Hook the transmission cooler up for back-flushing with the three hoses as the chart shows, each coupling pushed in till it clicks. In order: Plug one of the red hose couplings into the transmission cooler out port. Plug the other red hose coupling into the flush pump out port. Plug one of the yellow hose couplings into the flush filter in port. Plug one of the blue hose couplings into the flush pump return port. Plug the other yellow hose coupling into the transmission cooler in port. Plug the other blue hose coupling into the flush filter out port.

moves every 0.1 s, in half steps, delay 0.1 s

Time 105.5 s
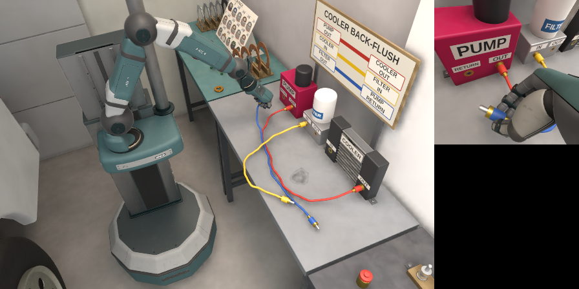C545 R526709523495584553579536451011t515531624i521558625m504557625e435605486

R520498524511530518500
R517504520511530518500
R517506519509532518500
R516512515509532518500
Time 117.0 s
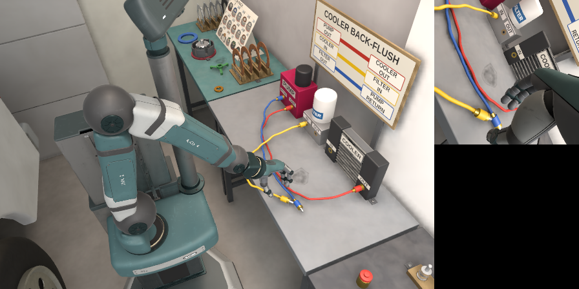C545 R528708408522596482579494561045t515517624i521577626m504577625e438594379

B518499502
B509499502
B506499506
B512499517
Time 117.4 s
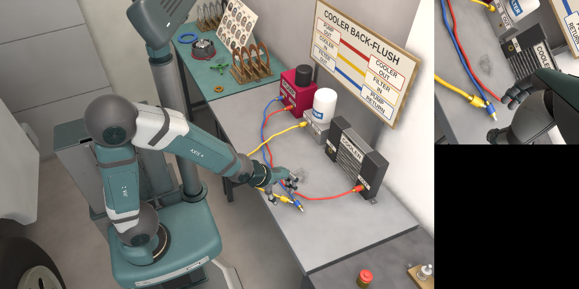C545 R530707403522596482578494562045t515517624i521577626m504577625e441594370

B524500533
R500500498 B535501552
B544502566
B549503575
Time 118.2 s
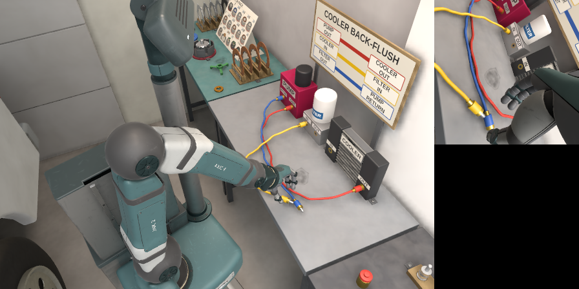C545 R533707406526596491553493584045t515517624i521577626m504577625e460594346

B540503560
B531502545
R500500498 B520502529
B509501514
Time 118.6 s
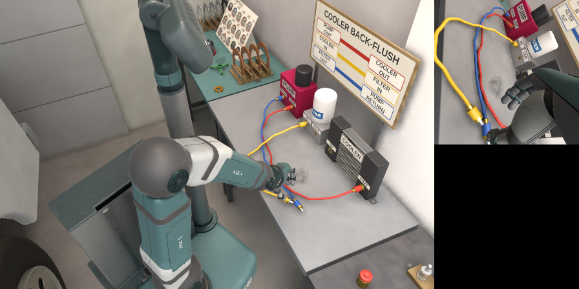C545 R534708408527596495541493591045t515517624i521577626m504577625e469594339

R500500500
hold
hold
hold
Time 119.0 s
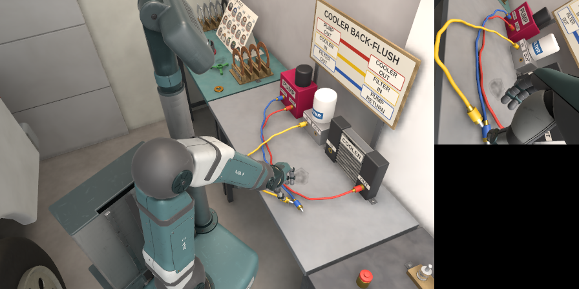C545 R534708408528596494541494591045t515517624i521577626m504577625e470594339

hold
hold
R494532509500498502500t500505500i500494500m500495500 B500500500
R489562518
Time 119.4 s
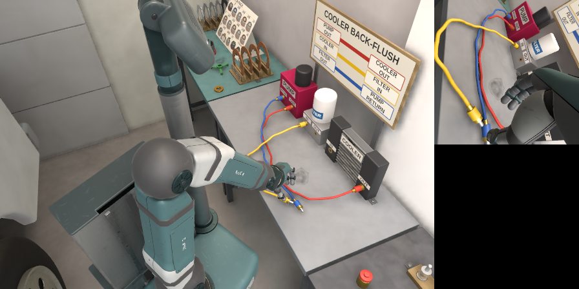C545 R533709409527596494540494591044t515517624i521576626m504576625e471595340

R490576522499498504500i500494500m500495500
R492566517500498502500t500504500i500494500m500495500
R494546507t500504500i500494500m500495500
R497530503t500504500i500494500m500495500
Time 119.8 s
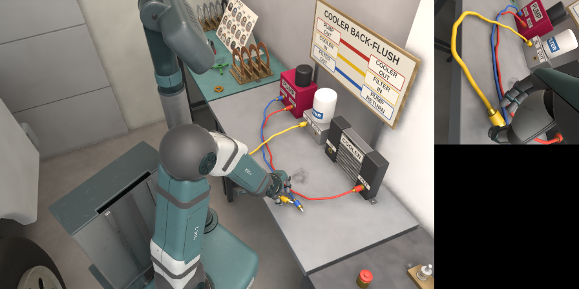C545 R532722412526596494539495592033t515522624i521569626m504570625e479597349

R498514501t500504500i500493500m500495500
Rt500505500i500493500m500495500
R500502500t501505500i500493499m500495500
Rt501506500i500493499m500495500
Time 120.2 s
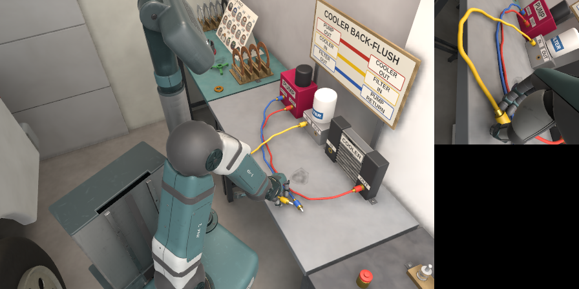C545 R532724412526596495539495592020t514527625i521561626m504563625e481599353

Rt501505500i500493499m500495500
Rt501503500i500499500m500495500
Rt501501500i500501500m500495500
Rm500495500
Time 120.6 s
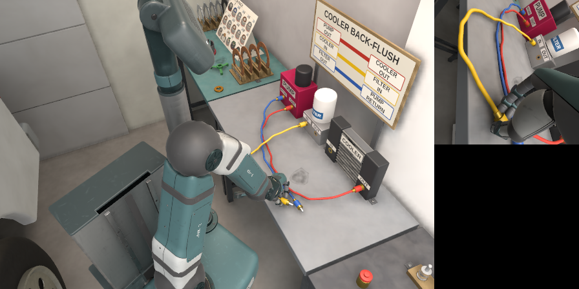C545 R532724412526597495539495592015t515528625i521558626m504558625e481599352

Rt501504499i500498500m500500499
Rt501511497i500493498m500499498
R500498500t502518495i499489497m501497498
R500482502500500500500t502521494i499488495m501494498
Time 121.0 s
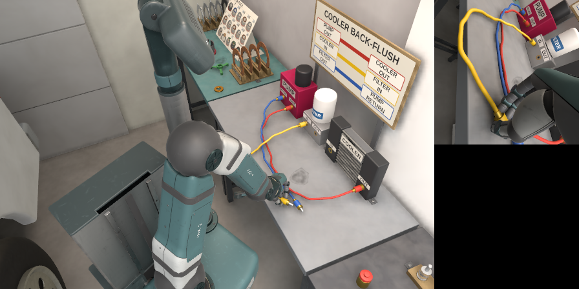C545 R532724412526596495539495592013t515530624i521557626m504558625e481599352

R501464504498498500500t501517495i499489496
R509452513494494499500t501514496i500491496m500495498
R519450523486488499500
R528458536480482499500t502515496i499490497
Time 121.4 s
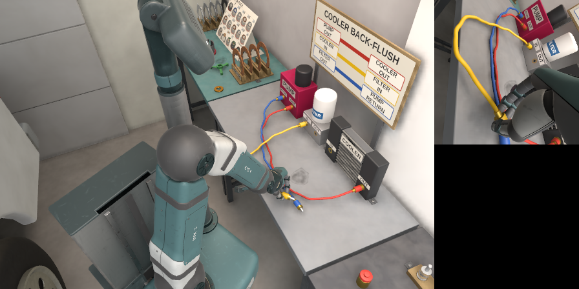C545 R534716414526596491535499594011t515531624i522557625m504558625e477597348

R532470545475476500500t502517495i499489496m500494498
R535480550473474500500t502519494i499488495m500493497
R535484550475474500500t502520494i499487495
R535486550475474500500
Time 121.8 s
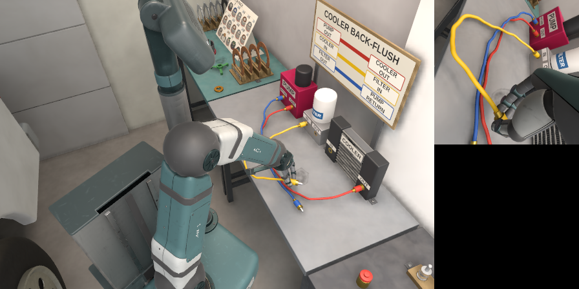C545 R541711423529593479518516597011t515531624i522556625m504557625e481599354

R535490552477472501500
R537492552477470501500
R535494552477470501500
R534494554479470503500
